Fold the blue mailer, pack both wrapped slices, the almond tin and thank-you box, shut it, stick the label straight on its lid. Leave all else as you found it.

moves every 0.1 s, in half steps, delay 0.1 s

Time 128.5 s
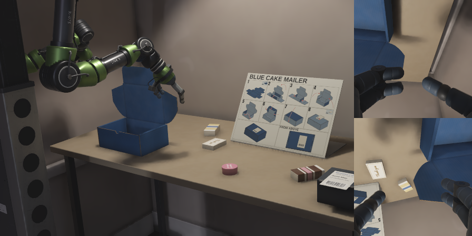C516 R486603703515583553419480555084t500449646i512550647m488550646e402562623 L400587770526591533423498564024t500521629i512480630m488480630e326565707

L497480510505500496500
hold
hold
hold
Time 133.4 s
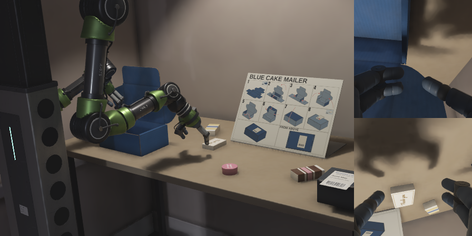C516 R507645696516583553419481555086t500448646i512550647m488551646e422603616 L422625765528589536423498564024t500521629i512480630m488480630e347606700

R511500479507518506500 L484500480504510499500
R526498456513538512500 L471500462506520500500
R544498439520560518500 L462498448508526499500
R558498432525572523500 L464498449508526499500
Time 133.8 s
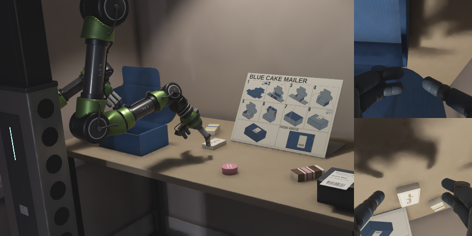C516 R509645692518582554426475562086t500448646i512550647m488551646e421603617 L419625762530588536427497568024t500521629i512480630m488480630e343606699

R575500432531582525500 L473498463
R589502431534588528500
R607504431539594530500
R616502427542600532500 L499500498500502500500
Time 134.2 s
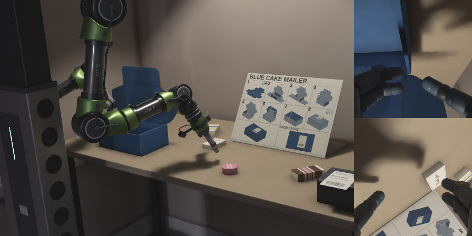C516 R521644682532576556463455581086t500448646i512550647m488551646e421604623 L415625757534587535434495575024t500521629i512480630m488480630e332604695

R618502422542606533500
R614500415541608536500
R602500413540608539500
R591498411539608541500
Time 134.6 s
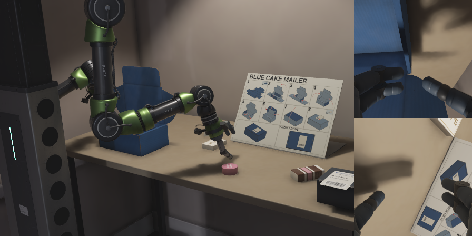C516 R540645670549571550519435573086t500448646i512550647m488551646e432606632 L416625757534587535434495575024t500521629i512480630m488480630e331603695

R583500412537608542500
R579502413538608544500
R581504414535608543500
R588502416537610542500
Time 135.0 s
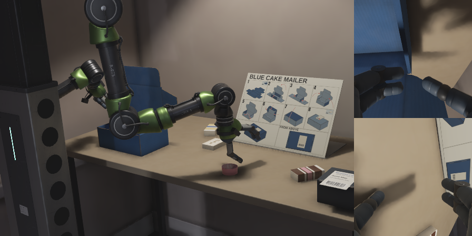C516 R554645656558574534567433532086t500448646i512550647m488551646e447607635 L416625757534587535434495575024t500521629i512480630m488480630e331603695

R598500415536610540500
R610498412537612537500
R615492408539610537500
R615488408541608536500
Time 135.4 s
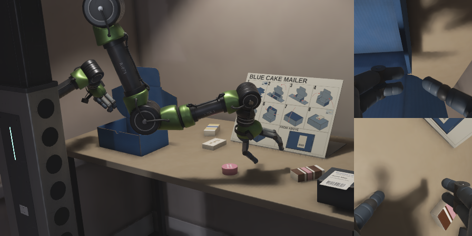C516 R570646643555582515582450473086t500448646i512550647m488551646e466603634 L416625757534587535434495575024t500521629i512480630m488480630e331603695

R607482409542602533500
R596478413542596532500
R583478420539588530500
R572480429538580528500
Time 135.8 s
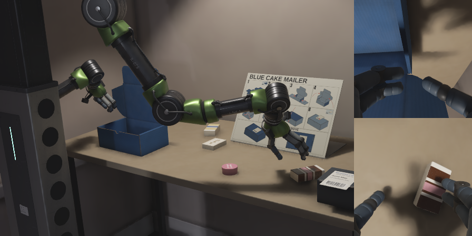C516 R587644628545589506560475424086t500448646i512550647m488551646e486595627 L416625756534587535434495575024t500521629i512480630m488480630e331603695

R555492441532566524500
R542502452527554520500
R523506470518534513500
hold
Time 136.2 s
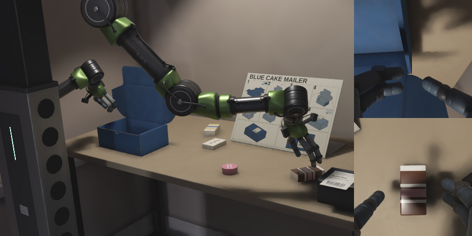C516 R596643619534594508531497405086t500448646i512550647m488551646e498586620 L416625756534587535434495575024t500521629i512480630m488480630e331603695

hold
R499498498
hold
hold
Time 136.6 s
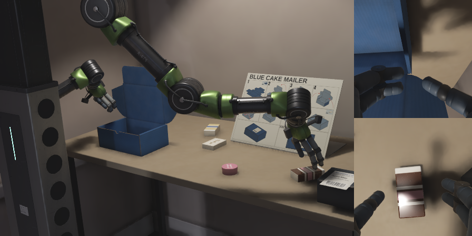C516 R597644618533594509526500403086t500448646i512550647m488551646e500584618 L416625756534587535434495575024t500521629i512480630m488480630e331603695

R494522507500498500500t500503500i500496500m500495500
R490546512500496500500t500511500i500488500m500488500
R486560514t500511500m500488500
R489558510500496500500t500511500i500488500m500488500
